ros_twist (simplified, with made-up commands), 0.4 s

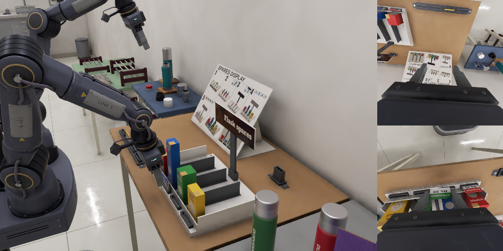R 413 -271 97, 21 8 -97, 1 100 9, 55. L 517 130 419, 34 -1 -94, 0 100 -1, 66. Base. Camera 181 -1093 667, 35 83 -43, 92 -40 -3

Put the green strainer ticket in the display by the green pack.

right_twist: {linear: {x: 0.070, y: -0.135, z: -0.037}, angular: {x: 0.01, y: 0.00, z: 0.00}}
right_gripper: {position: 0.052}
left_twist: {linear: {x: 0.000, y: -0.001, z: 0.000}, angular: {x: 0.00, y: 0.00, z: 0.00}}
left_gripper: {position: 0.066}
cmd_vel: {linear: {x: 0.000, y: 0.000}, angular: {z: 0.000}}
